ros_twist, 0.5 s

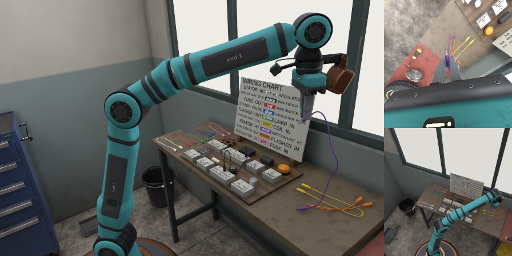R 232 -671 363, 1 -1 -100, 90 43 0, 10. Base. Camera -547 -692 658, 83 40 -39, 40 -91 -10

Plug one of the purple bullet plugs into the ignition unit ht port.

twist: {linear: {x: 0.042, y: 0.068, z: 0.215}, angular: {x: -0.40, y: -0.24, z: 0.25}}
gripper: {position: 0.000}
cmd_vel: {linear: {x: 0.000, y: 0.000}, angular: {z: 0.000}}
